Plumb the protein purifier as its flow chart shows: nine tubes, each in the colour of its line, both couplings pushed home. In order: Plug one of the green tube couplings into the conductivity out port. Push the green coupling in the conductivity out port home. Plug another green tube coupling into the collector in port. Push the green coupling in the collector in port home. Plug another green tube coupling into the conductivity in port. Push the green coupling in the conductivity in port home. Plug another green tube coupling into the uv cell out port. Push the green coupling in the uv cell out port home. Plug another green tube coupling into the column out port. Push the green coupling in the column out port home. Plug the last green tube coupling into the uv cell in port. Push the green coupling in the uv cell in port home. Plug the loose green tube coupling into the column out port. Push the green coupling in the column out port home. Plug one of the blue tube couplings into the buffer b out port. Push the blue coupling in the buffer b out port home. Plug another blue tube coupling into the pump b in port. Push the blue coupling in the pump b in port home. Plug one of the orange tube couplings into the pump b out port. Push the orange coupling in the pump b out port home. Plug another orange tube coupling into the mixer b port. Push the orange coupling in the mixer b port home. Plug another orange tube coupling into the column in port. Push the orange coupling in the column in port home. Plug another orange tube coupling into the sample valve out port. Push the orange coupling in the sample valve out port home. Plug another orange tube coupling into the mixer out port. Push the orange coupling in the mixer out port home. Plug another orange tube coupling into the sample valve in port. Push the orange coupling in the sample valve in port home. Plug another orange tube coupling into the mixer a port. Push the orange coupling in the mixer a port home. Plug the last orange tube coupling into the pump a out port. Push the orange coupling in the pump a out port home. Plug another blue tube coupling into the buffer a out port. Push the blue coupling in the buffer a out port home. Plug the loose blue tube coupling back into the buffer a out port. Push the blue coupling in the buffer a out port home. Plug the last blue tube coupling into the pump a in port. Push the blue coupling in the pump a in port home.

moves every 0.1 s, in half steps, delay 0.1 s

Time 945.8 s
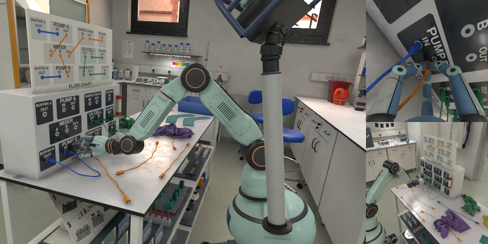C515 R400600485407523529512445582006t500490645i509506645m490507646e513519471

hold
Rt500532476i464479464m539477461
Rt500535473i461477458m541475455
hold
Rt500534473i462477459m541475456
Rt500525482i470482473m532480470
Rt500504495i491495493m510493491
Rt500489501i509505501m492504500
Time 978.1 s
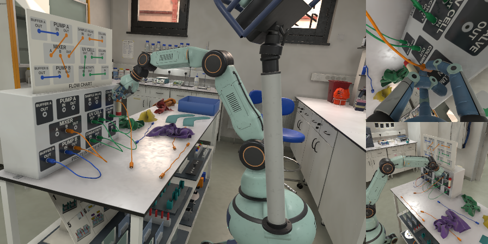C515 R423556546437576518427435521018t500528602i511499641m488497642e536504490

hold
R499500499497498494500
R497498497496494487500
R496500499494492483500
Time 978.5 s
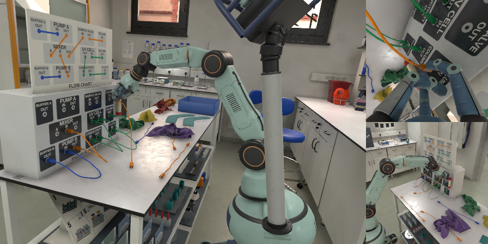C515 R423556546439578516425437521018t500528602i511499641m488497642e536505490

R497500497496494484500
R499500499497496491500
R497500500
R486500506
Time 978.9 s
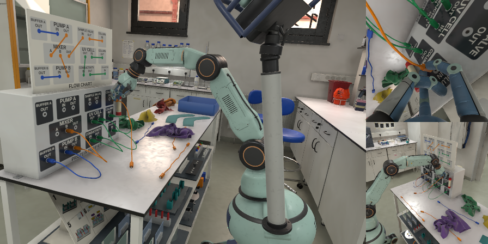C515 R423556545446583511419444519018t500528602i511499641m488497642e531509493

R472498508
R469498508
R476494507
R483494506
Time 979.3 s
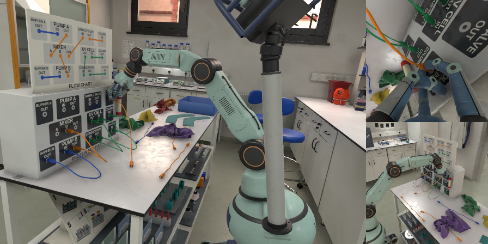C515 R418555547446583511419445519021t500528602i511495640m489491639e526514496

R486498506
hold
R494500503
R501500501
